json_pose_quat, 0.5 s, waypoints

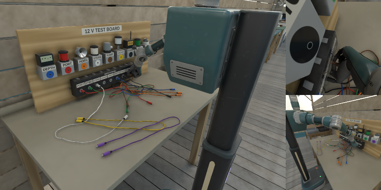R 669 -354 68, 60 40 -69, -1 -86 -51, 2, tips 15 36 105, 18 60 108, 6 45 63, -10 43 56, -22 42 51. Base. Camera -169 574 557, 53 -71 -46, -78 -62 5
{"arm": {"position": [0.669, -0.354, 0.068], "rotation": [0.247, -0.916, 0.086, -0.304], "gripper": 0.002, "thumb": [0.015, 0.036, 0.105], "index": [0.018, 0.060, 0.108], "middle": [0.006, 0.045, 0.063], "ring": [-0.010, 0.043, 0.056], "little": [-0.022, 0.042, 0.051]}, "base": [0.000, 0.000, 0.000]}

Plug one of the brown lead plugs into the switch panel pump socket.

{"arm": {"position": [0.669, -0.354, 0.067], "rotation": [0.248, -0.916, 0.086, -0.304], "gripper": 0.007, "thumb": [0.015, 0.033, 0.105], "index": [0.017, 0.065, 0.108], "middle": [0.006, 0.044, 0.064], "little": [-0.021, 0.042, 0.051]}}
